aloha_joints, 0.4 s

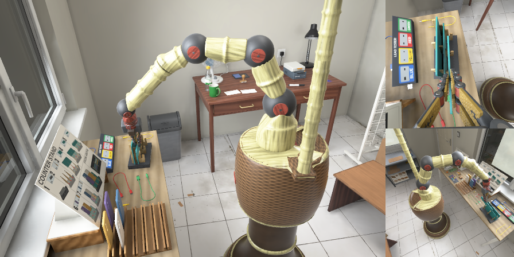R joints 8 24 52 58 -35 45 -79, 691 -207 90, 5 -41 -91, -99 -10 -1, 4. Torso joints 301. Base. Camera 325 1002 871, 5 -86 -51, -100 -3 -6
[0.147, 0.426, 0.899, 1.009, -0.603, 0.778, -1.385, 0.03, 0.301, 0.000, 0.000, 0.000]

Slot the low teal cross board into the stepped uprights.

[0.273, 0.367, 0.956, 1.045, -0.659, 0.563, -1.374, 0.00, 0.301, 0.000, 0.000, 0.000]
